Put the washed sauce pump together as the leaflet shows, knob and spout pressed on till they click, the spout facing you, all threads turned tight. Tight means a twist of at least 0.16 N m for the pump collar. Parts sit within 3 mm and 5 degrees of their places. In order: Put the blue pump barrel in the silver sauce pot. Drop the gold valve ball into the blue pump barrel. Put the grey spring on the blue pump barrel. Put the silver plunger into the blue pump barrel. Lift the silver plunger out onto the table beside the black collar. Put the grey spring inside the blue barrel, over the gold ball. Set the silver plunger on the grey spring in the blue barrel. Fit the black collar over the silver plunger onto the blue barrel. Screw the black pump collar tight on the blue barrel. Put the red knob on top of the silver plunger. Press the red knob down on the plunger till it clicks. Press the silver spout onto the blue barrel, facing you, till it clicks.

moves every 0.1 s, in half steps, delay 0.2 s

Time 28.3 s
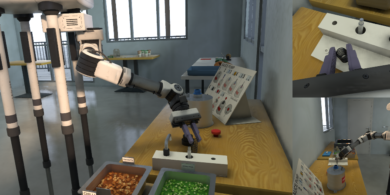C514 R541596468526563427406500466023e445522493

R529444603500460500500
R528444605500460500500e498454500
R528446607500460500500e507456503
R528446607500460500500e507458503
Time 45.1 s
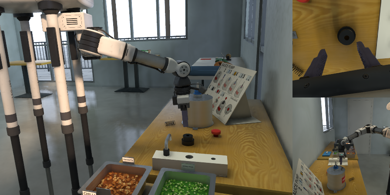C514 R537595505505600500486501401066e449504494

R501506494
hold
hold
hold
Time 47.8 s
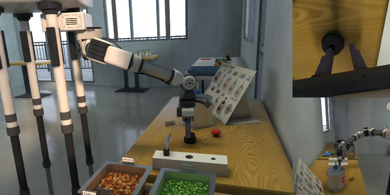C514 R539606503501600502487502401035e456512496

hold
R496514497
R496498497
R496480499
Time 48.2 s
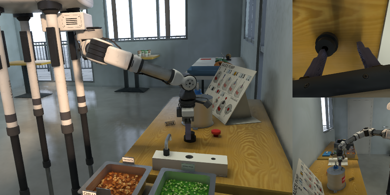C514 R539606503501600502487502401066e455512496

R500462500
R500456500
R500466498
R500480500
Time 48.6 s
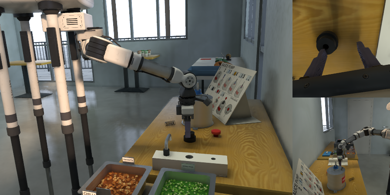C514 R538602503500600501487501401066e455510496

hold
hold
hold
R507498518500492500500
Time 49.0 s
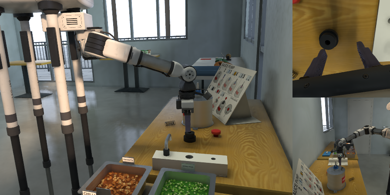C514 R538597502500600500487500401066e454506496

R514494533500486500500
R516498542500484500500
R514504535500486500500
R508506524
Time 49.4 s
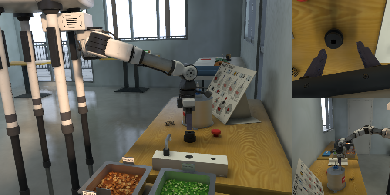C514 R540597507500600500493500400066e456506496

hold
hold
hold
R500518498
R500534498
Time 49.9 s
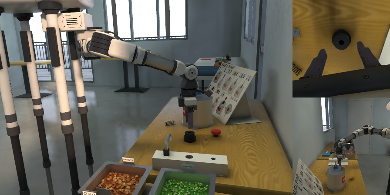C514 R541597511500600500498500400066e458506497

R500544500
R500542500
R500536500
R500526500500500500469
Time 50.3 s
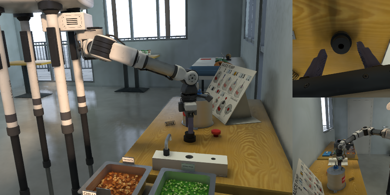C514 R541604510500600500498500400066e459509497

R500516500
R500508500
hold
hold
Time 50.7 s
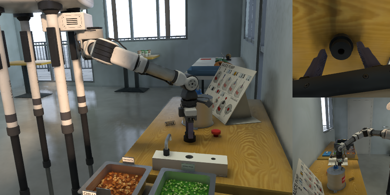C514 R541609511500600500498500400061e460513497

hold
hold
R500500500500500500494
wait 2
R500474500500494500500
R501446504500486500500
R504414513500474500500
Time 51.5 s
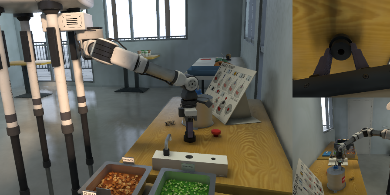C514 R541609511500600500498500400040e460513497

R507400528500466500500
R512392541500462500500
R516396554500460500500
R520400563500460502500
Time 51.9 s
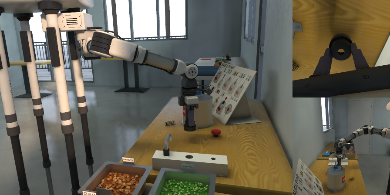C514 R542594513500600500514500401040e459504497

R523406570500460502500
R526412574500460500500
R528416579500458500500
R529420583500460500500
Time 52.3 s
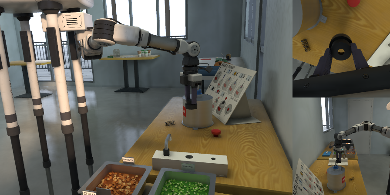C514 R546573525500600500541500409040e462494500

R530424585500460500500
R534430588500460500500
R535436590500460500500
R534452588500464500500
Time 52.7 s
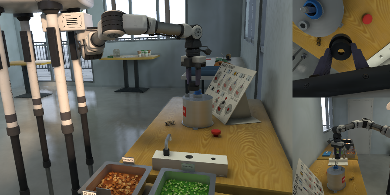C514 R552557541500600500565500424040e470487506

R532472577500470500500
R522500555502478500500
R513520529502478500500
R504520509500460500500
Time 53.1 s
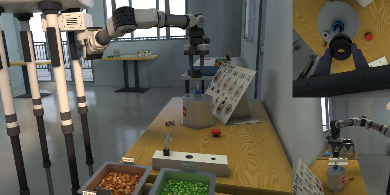C514 R560546559500600500582500443040e481484515

R502508502500438498500
R500500502500424500500
R500500500498422500500
R500500500498422500500
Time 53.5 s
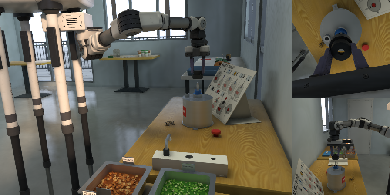C514 R561549563500600500595500468040e484487516

R500500500500426500500
R500500498500452500500
hold
hold
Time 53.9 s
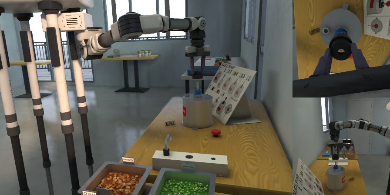C514 R561549563500600500598500522040e485490515

R500500502500500500500
hold
R500510500
R500528498
R500544498
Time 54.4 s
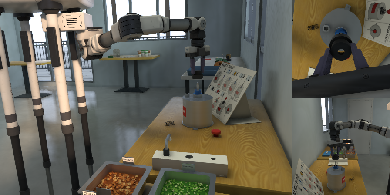C514 R561549563500600500595500530040e485491515

R500548500
R500544500
R500536500
R500524500
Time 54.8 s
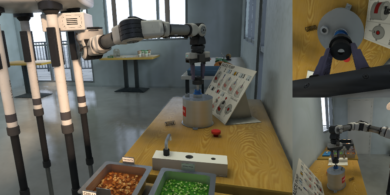C514 R561558563500600500595500530040e485494514

R500510500
hold
hold
R500478500
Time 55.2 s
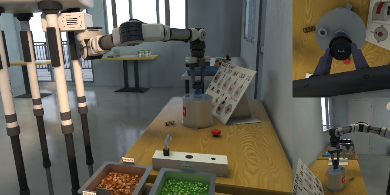C514 R561562562500600500595500530040e486497514

R500456500
R500440500
R497440495500502500500
R494452478500512500500
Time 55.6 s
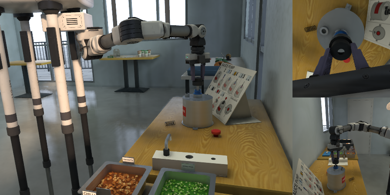C514 R561556562500600500595500530040e485495514

R486472457500524500500
R481506441502534500500
R478532435500538500500
R476550432500538502500
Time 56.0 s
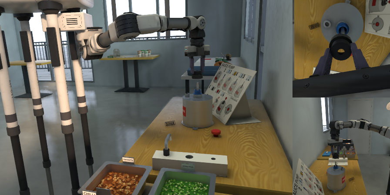C514 R559548557500600500598500519040e482490513

R476556434500538502500
R478558437500538500500
R477560439500538500500
R477560441500538500500
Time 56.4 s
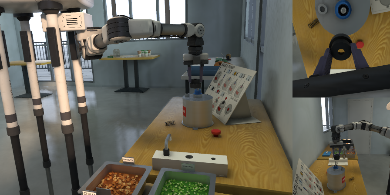C514 R554558544499600500600501492040e474493506

R477562441500540500500
R477564442500540500500
R478566445500538500500
R478568447500538500500
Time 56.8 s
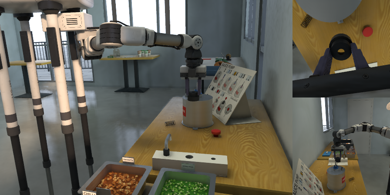C514 R550571531500600500594500465040e467498502

R477568449500538500500
R479570453500538500500
R480572457498538500500
R483576464500538500500
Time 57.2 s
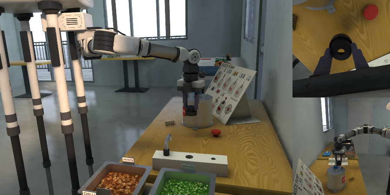C514 R545585521500600501581501441040e461504498

R486578469500538500500
R490570478500534500500
R494560487498526500500
R499544496498514500500
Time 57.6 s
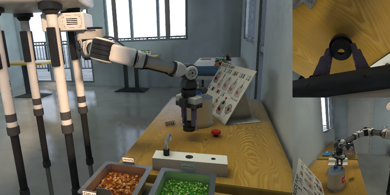C514 R541600514499600500562501422040e458511497

R500532500500506498518
R500516500
R500506500500500500500
hold
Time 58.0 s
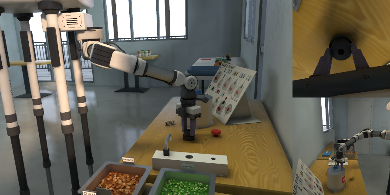C514 R541609513500600500555500416040e458516497

hold
hold
hold
hold
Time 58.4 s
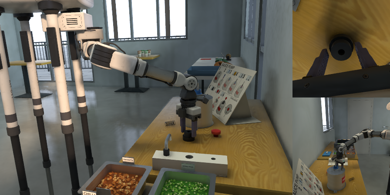C514 R541609513500600500555500416058e459517497

R500476500
R500452502500500498500
R500434510506508489500
R499432524512516482500
R501432539515522476500
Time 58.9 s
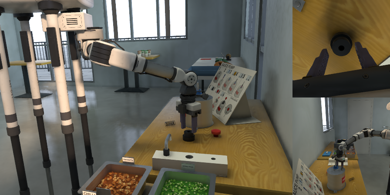C514 R541603513501600500555500416058e458514496

R500438551516522472500e441492487
R501444559516522470500e441502487
R502448562514524470500
R506446564512524470500
